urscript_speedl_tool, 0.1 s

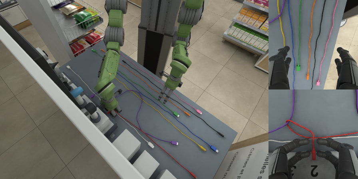R -130 793 339, 0 100 0, 73 0 -68, 17, tips 18 -16 131, 18 16 130, -18 16 131, -18 -16 130. L 215 753 443, 0 100 0, 62 0 78, 126, tips 18 74 147, 18 -74 147, -18 -74 147, -18 74 147. Base. Camera 821, 0 85 52, 100 -1 0

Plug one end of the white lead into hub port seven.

speedl(in_tool([0.025, -0.005, -0.097, 0.00, 0.00, 0.00]), a=5) # right
rq_move(224) # right
set_thumb([0.000, 0.000, 0.000]) # right
set_index([0.000, 0.000, 0.000]) # right
set_middle([0.000, 0.000, 0.000]) # right
set_ring([0.000, 0.000, 0.000]) # right
speedl(in_tool([0.000, 0.000, 0.000, 0.00, 0.00, 0.00]), a=5) # left
rq_move(0) # left
set_thumb([0.000, 0.000, 0.000]) # left
set_index([0.000, 0.000, 0.000]) # left
set_middle([0.000, 0.000, 0.000]) # left
set_ring([0.000, 0.000, 0.000]) # left
set_base([0.000, 0.000, 0.00])
